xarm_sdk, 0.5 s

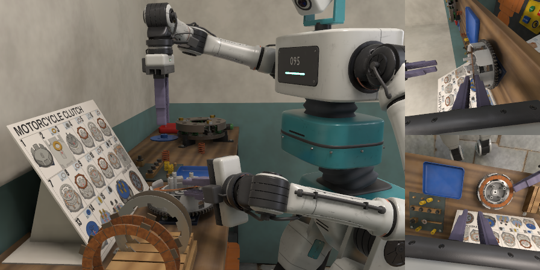R 488 -72 1040, 0 0 -100, 38 93 0, 26. L 464 110 912, 30 -93 -23, -7 21 -97, 13. Base. Camera 656 900 1196, -27 -94 -20, -96 28 -2
right.set_servo_cartesian([487.9, -71.7, 1039.6, -179.9, 0.0, 157.8])
right.set_gripper_position(173)
left.set_servo_cartesian([464.0, 110.4, 911.6, -103.1, -0.3, -162.3])
left.set_gripper_position(86)
base.move(0.0, 0.0, 0.0)

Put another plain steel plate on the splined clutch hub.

right.set_servo_cartesian([488.1, -71.4, 1039.6, -179.9, 0.0, 157.8])
left.set_servo_cartesian([454.3, 186.7, 941.5, -119.3, 16.2, -165.6])
left.set_gripper_position(155)
base.move(-0.2, 0.1, 0.0)
